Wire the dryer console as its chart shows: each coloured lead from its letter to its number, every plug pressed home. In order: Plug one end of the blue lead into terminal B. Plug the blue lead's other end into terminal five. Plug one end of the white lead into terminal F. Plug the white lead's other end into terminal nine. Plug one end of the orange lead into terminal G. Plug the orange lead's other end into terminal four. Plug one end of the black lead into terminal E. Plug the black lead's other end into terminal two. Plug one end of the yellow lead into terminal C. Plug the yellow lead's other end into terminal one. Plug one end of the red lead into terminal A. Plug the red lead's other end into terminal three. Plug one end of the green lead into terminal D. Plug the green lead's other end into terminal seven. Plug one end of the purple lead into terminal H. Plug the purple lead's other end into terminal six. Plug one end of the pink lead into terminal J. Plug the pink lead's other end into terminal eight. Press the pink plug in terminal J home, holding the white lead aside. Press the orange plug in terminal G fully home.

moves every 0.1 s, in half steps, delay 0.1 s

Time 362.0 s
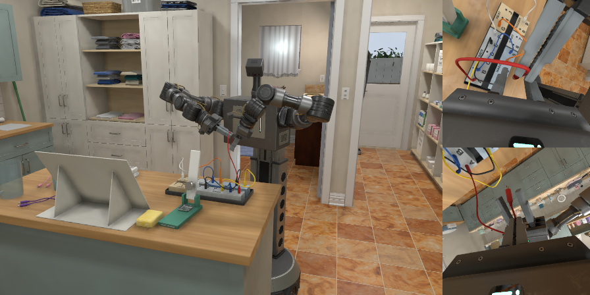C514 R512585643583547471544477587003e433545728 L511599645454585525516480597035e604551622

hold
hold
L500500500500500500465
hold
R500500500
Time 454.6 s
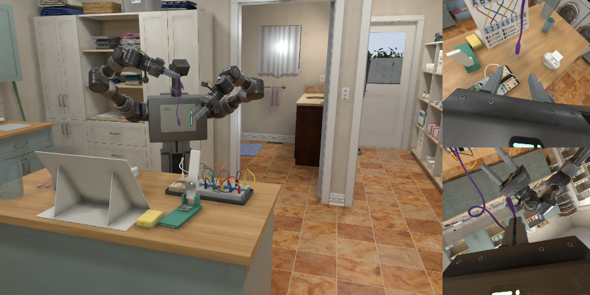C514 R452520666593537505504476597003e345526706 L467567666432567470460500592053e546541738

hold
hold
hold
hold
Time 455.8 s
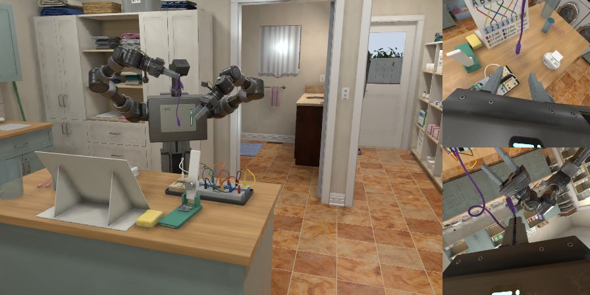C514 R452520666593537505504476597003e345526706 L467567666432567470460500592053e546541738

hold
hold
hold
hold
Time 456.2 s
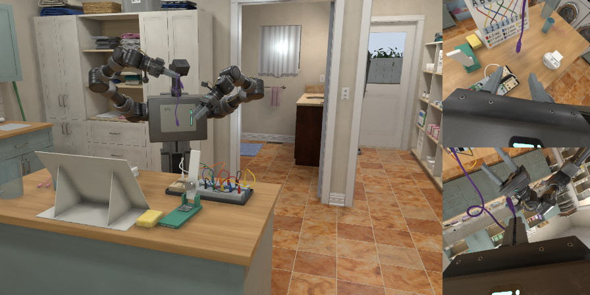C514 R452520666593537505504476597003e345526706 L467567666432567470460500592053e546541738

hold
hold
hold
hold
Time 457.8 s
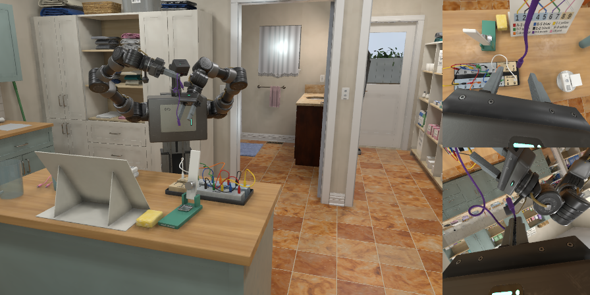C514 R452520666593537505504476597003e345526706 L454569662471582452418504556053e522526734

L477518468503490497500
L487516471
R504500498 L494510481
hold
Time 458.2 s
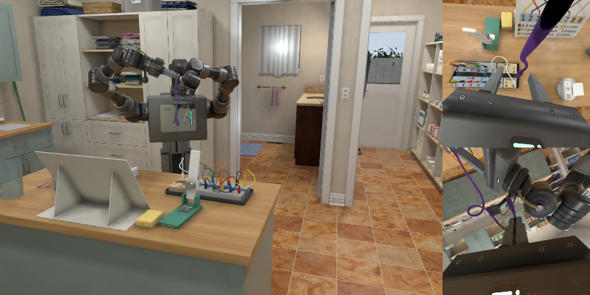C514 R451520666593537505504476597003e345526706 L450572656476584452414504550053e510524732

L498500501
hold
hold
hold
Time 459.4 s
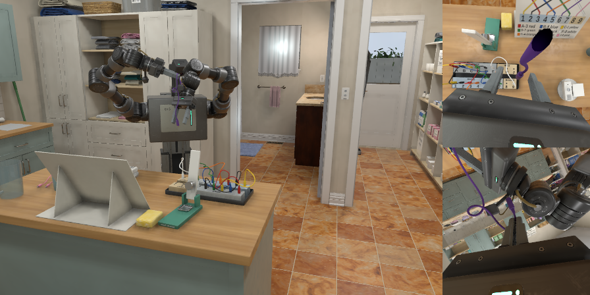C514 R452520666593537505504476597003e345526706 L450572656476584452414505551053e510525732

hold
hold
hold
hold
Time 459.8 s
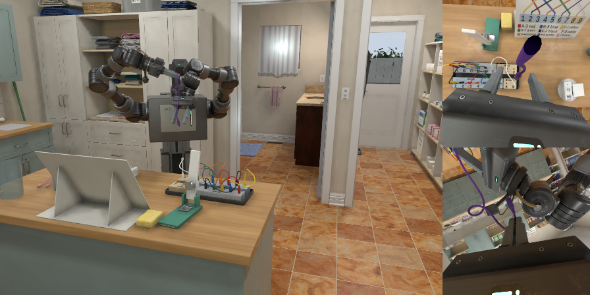C514 R452520666593537505504476597003e345526706 L450572656476584452414505551053e510525732

L500500500500500500460
L500498500500500500460
L501500502500500500460
L501500502500500500461
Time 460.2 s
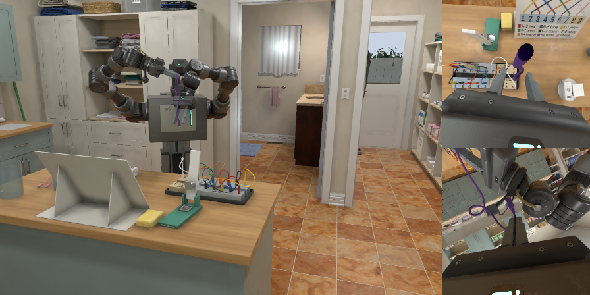C514 R452520666593537505504476597003e345526706 L450572656476584452414505550032e510525732

hold
hold
hold
hold
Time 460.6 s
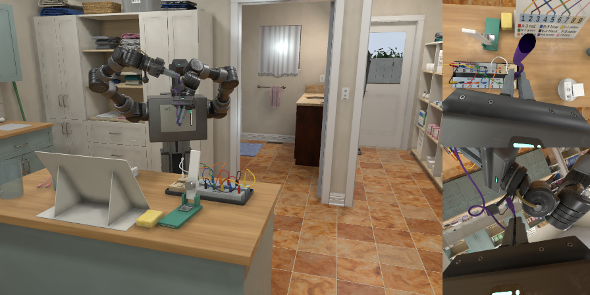C514 R452520666593537505504476597003e345526706 L450572656476584452414504550010e510525732

hold
R498506501 L500504500
R497518499 L501514497499498503500
R490546498 L505538491495498504500
R485574496 L510562487493498505500
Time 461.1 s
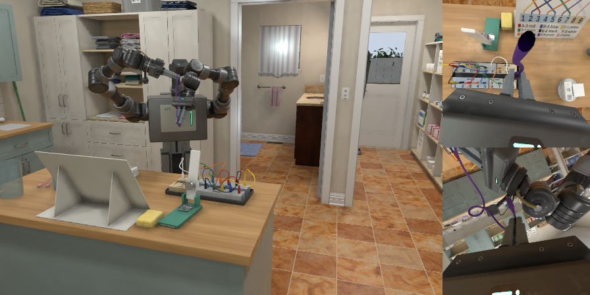C514 R451521666593537505504476597003e344527705 L450574656476584451413504550010e510526731

R477604493 L514588481492498508500
R474622491 L513602479491498508500e556572478
R471630493e445572489 L515610478489498509500e554578479
R472630495e451570493 L515608480490498511500e548582481
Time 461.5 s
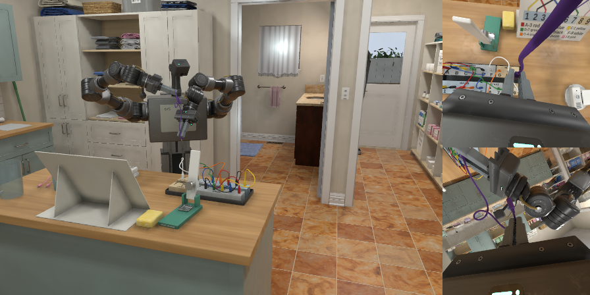C514 R447542665593537505504476597003e335540702 L453591652473580446413503548010e520538726

R471632498e456570495 L514608481490498511500e543586483
R472634495e463570496 L510604478489498509500e530584485
R471634493 L504600474492498506500e512578484
R471630493 L494594472495500504500e500572485
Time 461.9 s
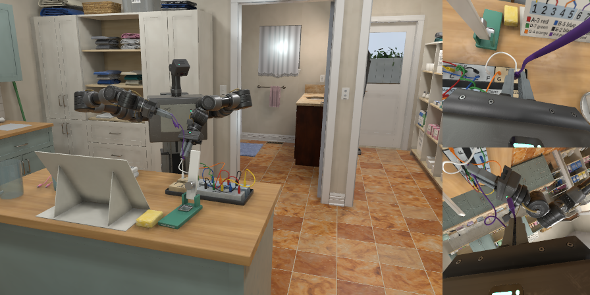C514 R441569664593537505504476597003e325554701 L455613647468573440412500547010e528555723

R474610496 L490580472e487562484
R480592498 L488570477e481550486
R488558498 L492552486
R496528500 L497536493
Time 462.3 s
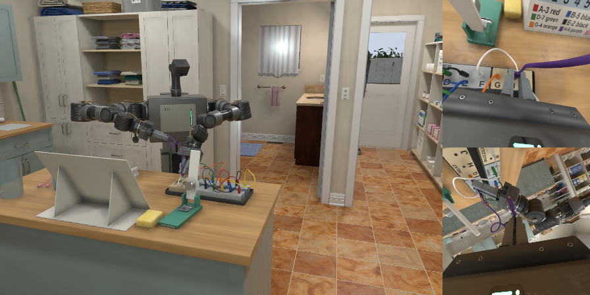C514 R436593662593537505504476597003e320567701 L453631642467572439412500547010e526568720

L499520498
R501504502 L500512500
hold
hold
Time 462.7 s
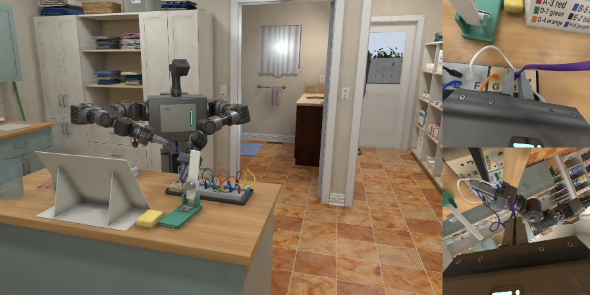C514 R435597662593537505504476597003e320569701 L453636641467571438412500547010e525572719

R500498500
hold
hold
hold
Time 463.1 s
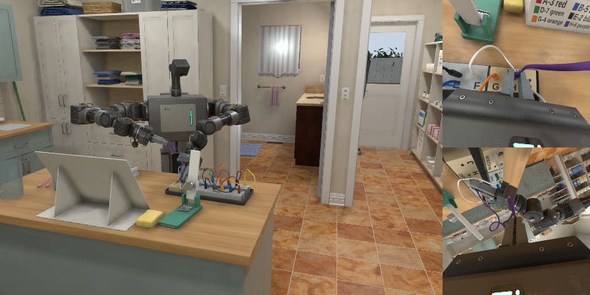C514 R435597662593537505504476597003e320569701 L453637641467571438412500547010e525572719

L503506501
L503512503
L503518501
L501522502
L503526501
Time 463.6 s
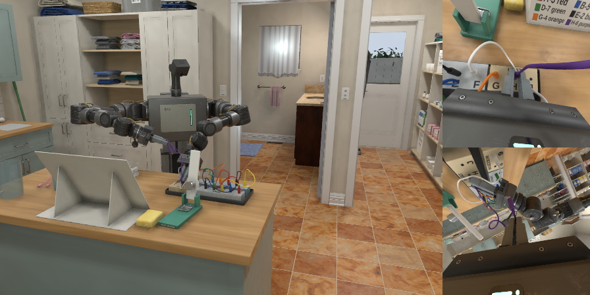C514 R435597662593537505504476597003e320569701 L453638641467571438412500547010e526574719

L501532502
L502530499
hold
L502512499
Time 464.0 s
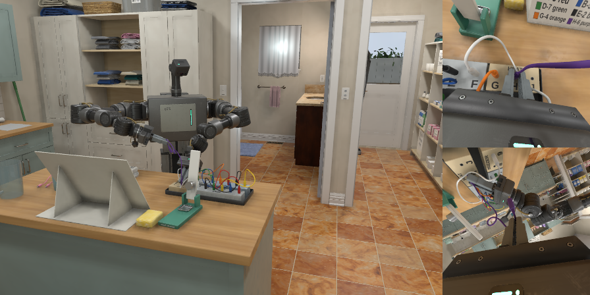C514 R435597663593537505504476597003e320568701 L453641641467570437411500546010e526576719

L503504501
hold
hold
hold
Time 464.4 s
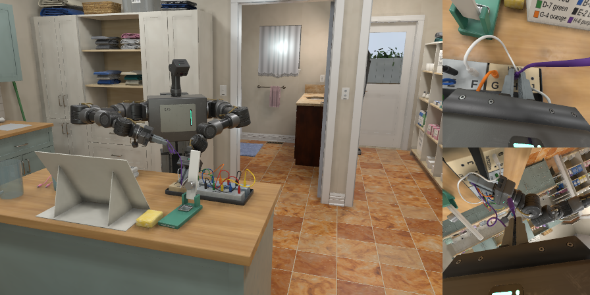C514 R435597662593537505504476597003e320569701 L453641641467571438412500547010e526576719

hold
L500500500500500500500
hold
hold
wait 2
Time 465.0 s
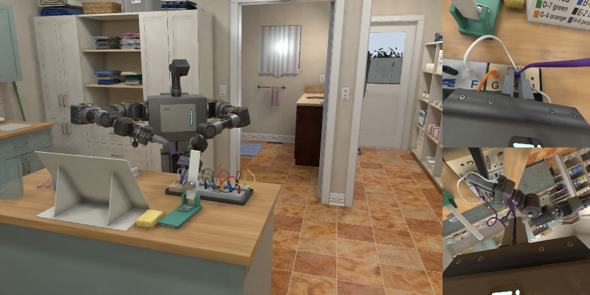C514 R435597662593537505504476597003e320569701 L453641641467571438412500547010e526576719

L502500499500500500512
hold
hold
hold
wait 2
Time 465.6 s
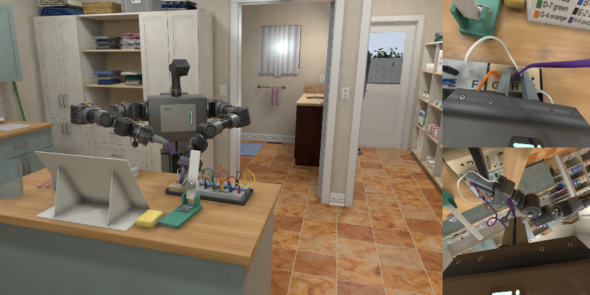C514 R435597662593537505504476597003e320569701 L453641641467571438412500547022e526576719

hold
L501498502
L502490504
L502472505
L507446510
L511420519
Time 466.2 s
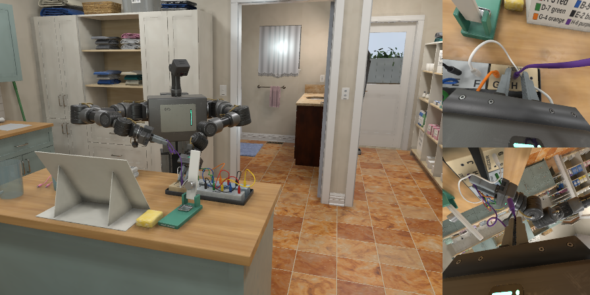C514 R435597662593537505504476597003e320569701 L454637642467571438412500547022e526574719

L515402529e525432517
L513394534500504500500e525422522
L509394540500514500500
L499402548498530501500
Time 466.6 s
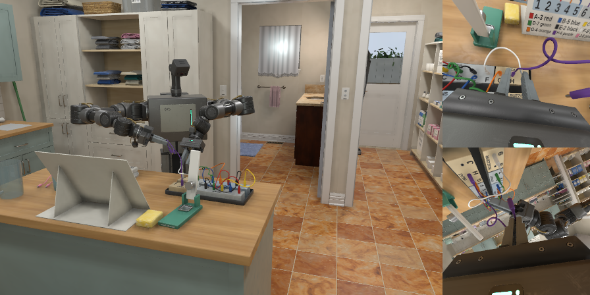C514 R435597662593537505504476597003e320569701 L456617648466571438413500549022e531561723

L490412557499546503500
L480422563497562503500
L475432563495566504500
L477442558498562505500e524480520
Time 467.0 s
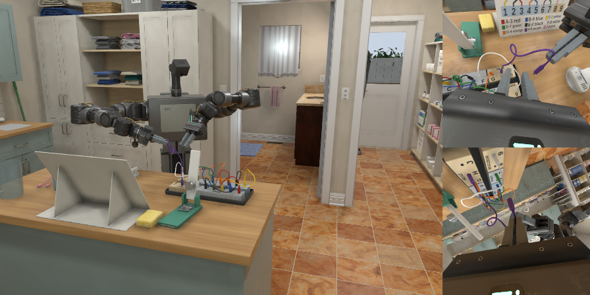C514 R435597662593537505504476597003e320569701 L454599660445569453435500576022e540553729

L482458545500546504500
L490474526499528503500
L493490514501514502500
R500500500 L498496505500506500500
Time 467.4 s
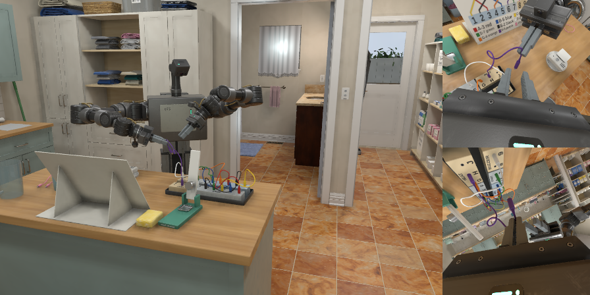C514 R435597662593537505504476597003e320568701 L450591668433567469459500591022e544550732

hold
L500500500
hold
L497502499499500498514
L497506499499498494500
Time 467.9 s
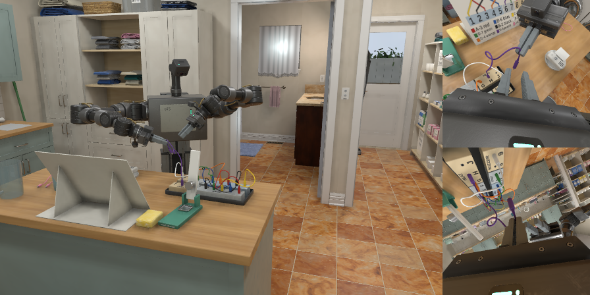C514 R435597662593537505504476597003e320568701 L450591668432567470460500592022e543549732

L493514499500498485500
L484528498501496471500
L477536497501496462500
L475542498503496457500
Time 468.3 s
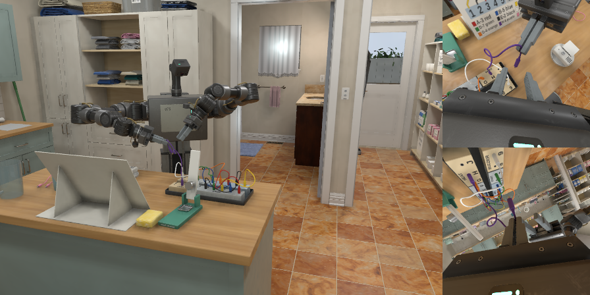C514 R436597662593537505504476597003e320568701 L448595668443576469459506591036e537545730

L474542496506498458500
L473538494509498466500
L471534489507500475500
L470528481504500485500
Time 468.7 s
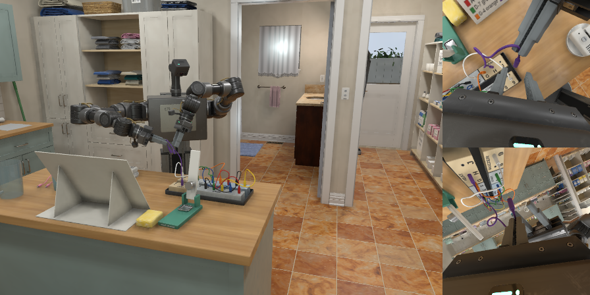C514 R435597662593537505504476597003e320568701 L442604666466590473460512591036e517538725

L473522479
L482514484
L490506491
hold
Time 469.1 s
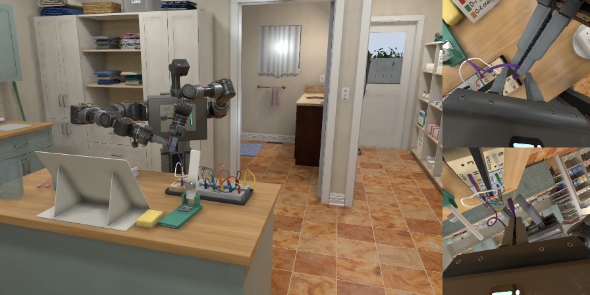C514 R435597662593537505504476597003e320568701 L438608662470592475461512591036e505540723

hold
L501500502
hold
L500500500500500500464
hold
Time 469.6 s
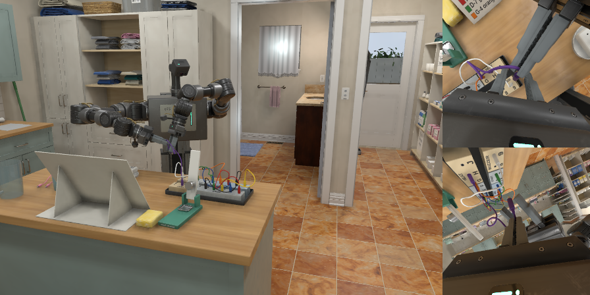C514 R435597662593537505504476597003e320568701 L437608662470592474461513591036e504540722

hold
hold
hold
hold
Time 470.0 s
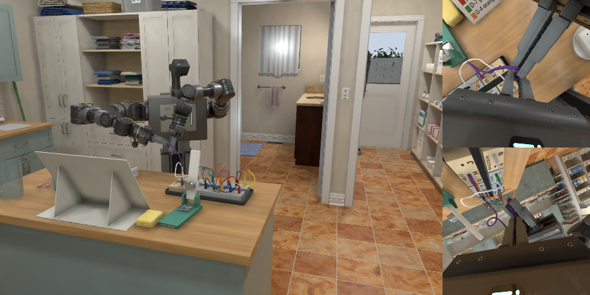C514 R435597662593537505504476597003e320568701 L437608662470592474461513591011e504540722

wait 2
R500500500500500500540
R500500500500500500540
R501500502500500500540
R501500502500500500539
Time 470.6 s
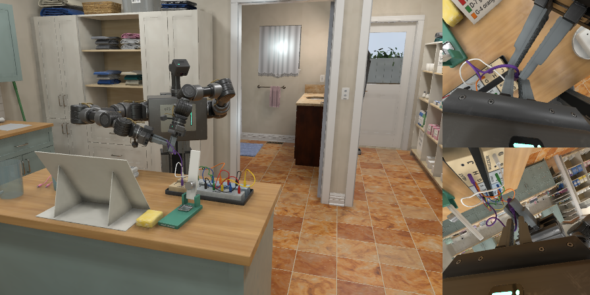C514 R435597662593537505504476597019e320568701 L437608662470592474461513591010e504540722

hold
hold
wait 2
R498498501
R494496501
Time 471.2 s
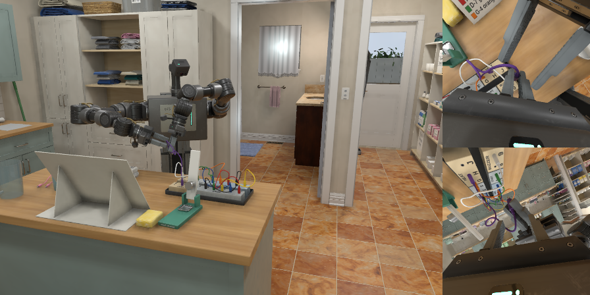C514 R435597662593537505504476597050e320569701 L437608662470592474461513591010e504540722

R482490499 L503500501
R467482499 L509502500499498503500
R447476499502502499500 L523506499496492506500e537504504
R430474500505504502500 L547510497495484513500e570512506
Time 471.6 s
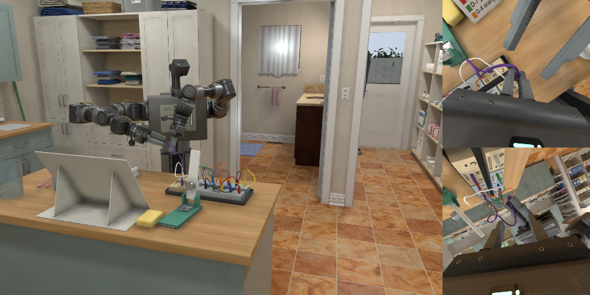C514 R430595662593537505504476597050e318568702 L438608662469591473460513591010e505540722

R417478504514514503500 L572516495493476518500
R410492509528526505500 L593520494491470526500
R405508513540538507500 L606526493490468528500
R398518516550550504500 L611526493489468529500
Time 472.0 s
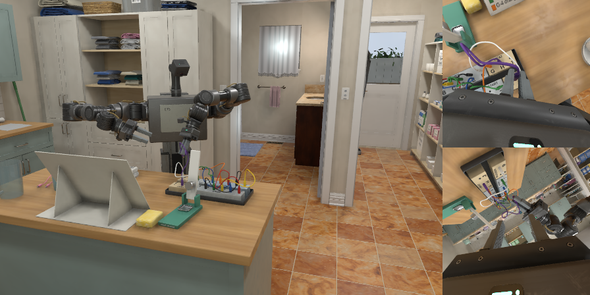C514 R412592663592539498518462591050e305567712 L454612661462584462442510581010e525546725

R392524519555558502500 L608528492489468529500e624560549
R389528520556560499500 L601530491488470527500
R391528521556560498500 L579538487491474524500
R391530519556562493500 L551550482492482517500
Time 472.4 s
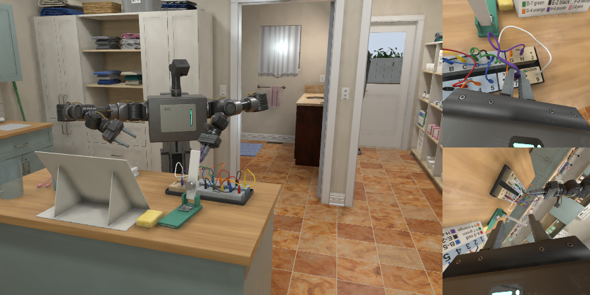C514 R389597666586545477550433555050e290571729 L476618659457572446424503565010e551558735

R392528519554562489500 L521560478495490509500
R389530520555562487500 L499566477
R387528521554564483500 L489562481499498503500
R389526520550566480500 L491548489e488526488
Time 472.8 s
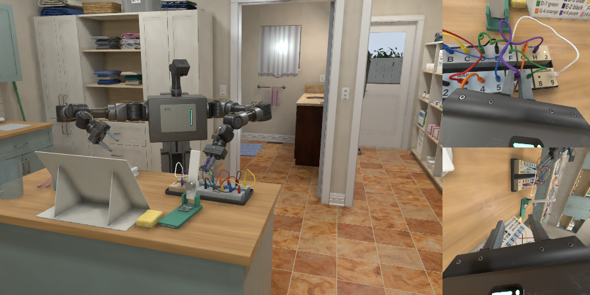C514 R366603670575552459556417499050e280575749 L480631655456568441420500560010e557571737

R390528524549568478500 L496532495e492516492
R390526524549568477500e485526576 L499516498
R388528523545570474500e491530574
R390528522542570471500
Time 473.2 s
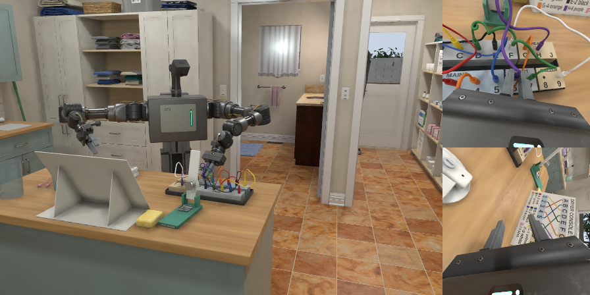C514 R343609675560558445528420447050e275580767 L479637654456568441419499559010e555576735

R388528523541570469500
R387530525540572467500 L501502502
R388526523536572467500
R389526525533574466500e503518547
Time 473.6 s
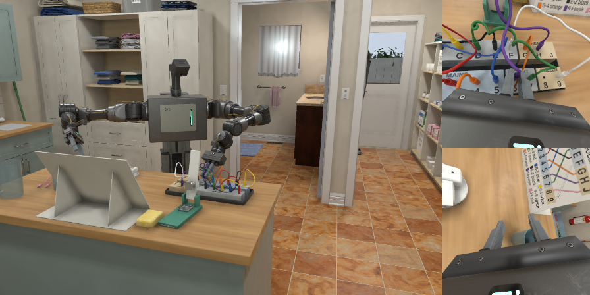C514 R319615680543564436477439424050e274584781 L479637654456568441419499559010e555576735

R387528525530576463500
R389528525527576462500
R389528526527576462500
R391526526523574462500e503506523
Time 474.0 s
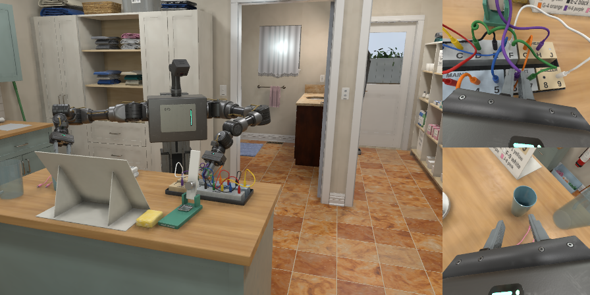C514 R295621685524569432425469442050e274587791 L479637654456568441419499559010e555576735

R399532524519570463500e504510518
R413542521513562470500e504508518
R437548515510546478500e503510512
R463550510505528487500
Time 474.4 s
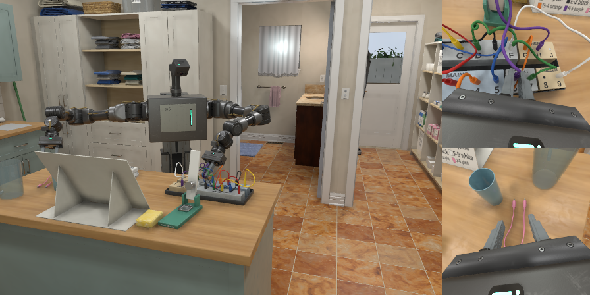C514 R275628690509574433402496482050e275588795 L479637654456568441419499559010e555576735

R485542505502512495500
R496528502
R500512500
hold
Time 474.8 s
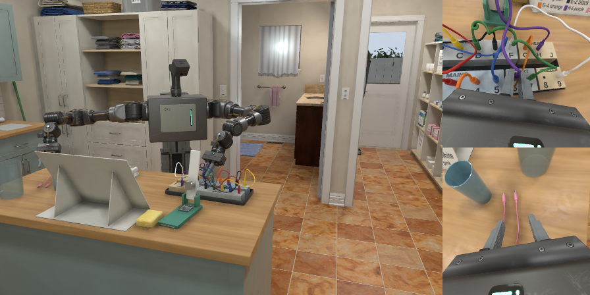C514 R272636690507574433400500490050e276590797 L479637654456568441419499559010e555576735

hold
R502508495500500500496 L500504500
R503518488 L499510498
R506534473500500500496 L499518498
R506548463500500500496 L502522499
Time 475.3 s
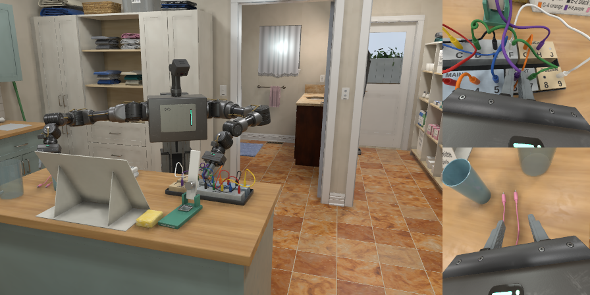C514 R272638689507574433400500490046e275590796 L479638654456568441419499559010e555576735

R506554463 L502526499
R504550470500500500496 L502532499
R504540479500500500496e500508485 L502530499
R503530488e500510491
